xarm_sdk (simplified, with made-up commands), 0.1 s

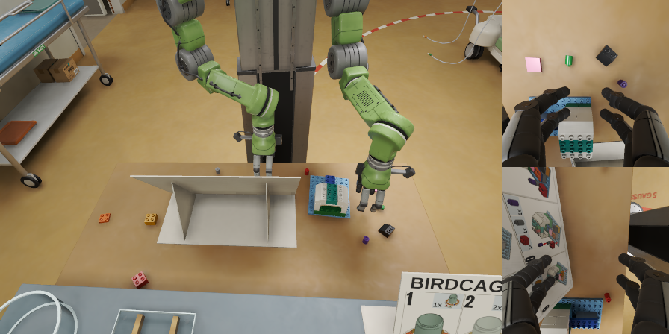R 241 -56 93, 0 0 -100, -99 14 0, 100, tips 19 -58 147, 18 58 146, -18 58 147, -18 -58 146. L 384 229 90, 0 -1 -100, 98 -21 0, 47, tips 19 31 147, 18 -31 147, -18 -32 147, -18 32 147. Base. Camera 904 -57 802, -68 -5 -73, 1 100 -7
right.set_servo_cartesian([240.8, -55.9, 93.1, 179.9, 0.0, -97.9])
right.set_gripper_position(672)
right.move_thumb(18.9, -58.0, 146.6)
right.move_index(18.4, 57.7, 146.4)
right.move_middle(-18.4, 57.7, 146.7)
right.move_ring(-18.4, -58.0, 146.5)
left.set_servo_cartesian([384.1, 228.5, 90.1, 179.9, 0.4, 78.1])
left.set_gripper_position(314)
left.move_thumb(18.6, 31.3, 146.8)
left.move_index(18.4, -31.3, 147.0)
left.move_middle(-18.4, -31.8, 146.7)
left.move_ring(-18.4, 31.9, 146.7)
base.move(0.0, 0.0, 0.0)

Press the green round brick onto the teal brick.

right.set_servo_cartesian([240.4, -55.9, 93.2, 180.0, 0.0, -97.9])
right.move_thumb(18.9, -57.8, 146.6)
right.move_index(18.4, 57.9, 146.4)
right.move_middle(-18.4, 57.0, 146.9)
right.move_ring(-18.4, -57.8, 146.3)
left.set_servo_cartesian([367.1, 263.2, 70.5, 179.8, -0.1, 78.0])
left.set_gripper_position(316)
left.move_thumb(18.6, 31.8, 146.0)
left.move_index(18.4, -31.6, 146.9)
left.move_middle(-18.4, -32.1, 146.3)
left.move_ring(-18.4, 32.3, 146.6)
base.move(0.2, 0.2, 0.0)
